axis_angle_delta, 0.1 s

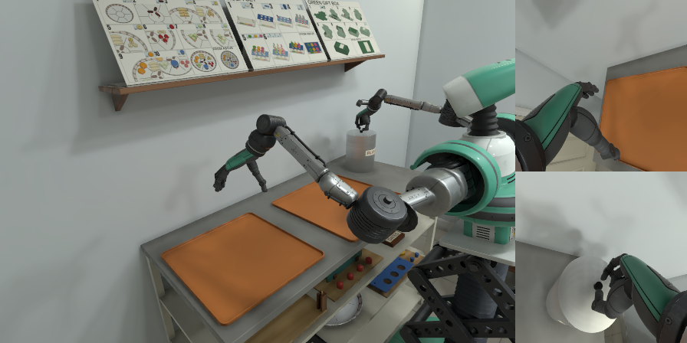R 689 -405 221, 1 1 -100, 92 -40 1, 11, tips 17 28 107, 18 64 108, 7 44 63, -10 43 56, -22 42 51. L 470 575 292, 0 0 -100, -85 -53 -1, 96, tips 15 21 118, 21 -114 119, 4 -115 120, -12 -115 117, -28 -112 97. Base. Camera -193 1035 664, 73 -57 -37, -64 -76 -7

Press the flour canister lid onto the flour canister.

right position: -1.6 0.4 3.1; gripper: 1.5; thumb: 0.0 -0.2 -0.1; index: -0.1 0.5 -0.1; middle: 0.0 -0.1 0.9; ring: 0.0 -0.2 0.7; little: 0.1 -0.2 0.6
left position: 0.0 0.0 0.0; gripper: 9.6; thumb: 0.0 0.0 0.0; index: 0.0 0.0 0.0; middle: 0.0 0.0 0.1; ring: 0.0 0.0 0.0; little: 0.0 -0.1 0.0
